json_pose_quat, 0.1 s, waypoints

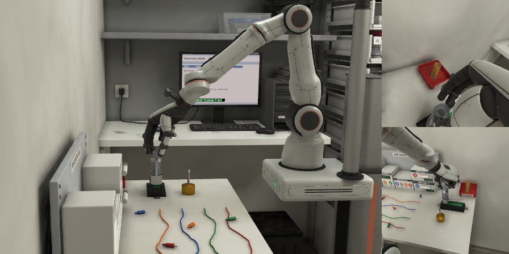R 599 -36 1046, 18 20 -96, 60 -80 -5, 34, tips 21 39 177, 34 94 178, 9 94 177, -14 59 83, -32 58 76. Camera 627 1718 1460, -9 -98 -18, -100 9 1
{"arm": {"position": [0.599, -0.036, 1.046], "rotation": [0.067, -0.941, -0.309, -0.119], "gripper": 0.034, "thumb": [0.021, 0.039, 0.177], "index": [0.034, 0.094, 0.178], "middle": [0.009, 0.094, 0.177], "ring": [-0.014, 0.059, 0.083], "little": [-0.032, 0.058, 0.076]}}

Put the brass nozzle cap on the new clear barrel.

{"arm": {"position": [0.597, -0.035, 1.059], "rotation": [0.042, -0.949, -0.306, -0.066], "gripper": 0.057, "thumb": [0.021, 0.026, 0.177], "index": [0.034, 0.107, 0.178], "middle": [0.009, 0.108, 0.177], "ring": [-0.014, 0.058, 0.090], "little": [-0.031, 0.056, 0.082]}}
